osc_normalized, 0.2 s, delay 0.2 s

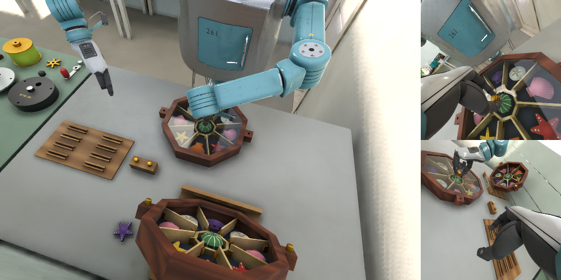R 466 -306 131, 0 0 -100, 71 71 0, 33, tips 15 13 125, 15 80 125, 6 43 74. L 443 22 62, 0 -1 -100, 97 24 0, 6, tips 15 -30 124, 16 -57 125, 7 -45 63. Base. Camera 885 115 629, -54 -8 -84, -26 96 7

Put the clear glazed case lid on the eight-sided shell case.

[0.193, 0.172, -0.039, 0.000, 0.001, 0.019, 0.68, 0.000, 0.036, 0.000, 0.000, -0.030, 0.000, 0.000, 0.000, 0.000, 0.001, 0.002, 0.006, 0.000, 0.000, 0.000, 0.85, -0.003, 0.046, 0.012, -0.005, -0.048, 0.013, 0.000, 0.000, 0.000, 0.000, 0.000, 0.000]
